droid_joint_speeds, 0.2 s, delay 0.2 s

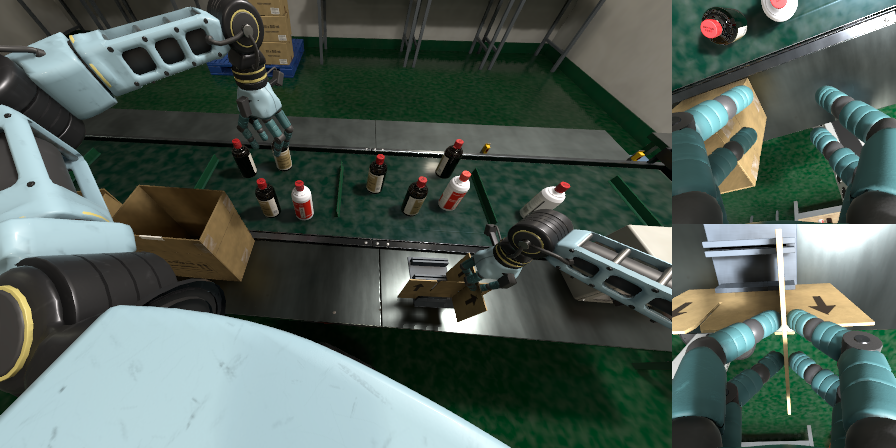R joints 82 50 -103 105 -101 74 -53, 446 -204 932, -1 -2 -100, 34 -94 1, 2, tips 19 -9 130, 19 9 132, -19 11 130, -19 -7 131. L joints 122 68 -115 97 -78 94 -63, 469 368 1143, 0 0 -100, 0 -100 0, 44, tips 19 30 131, 19 -30 131, -19 -30 131, -19 30 131. Torso joints 793. Base. Head 25 56. Camera 118 31 1481, 51 24 -83, 42 -91 0

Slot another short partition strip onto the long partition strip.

[0.00, 0.00, 0.00, 0.00, 0.00, 0.00, 0.00, 0.68, 0.000, 0.006, 0.000, 0.000, -0.009, 0.004, 0.000, -0.022, 0.002, 0.000, 0.008, 0.000, 0.00, 0.00, 0.00, 0.00, 0.00, 0.00, 0.00, 0.60, 0.000, 0.000, 0.000, 0.000, 0.000, 0.000, 0.000, 0.000, 0.000, 0.000, 0.000, 0.000, 0.000, 0.000, 0.000, 0.00, 0.00, 0.00]
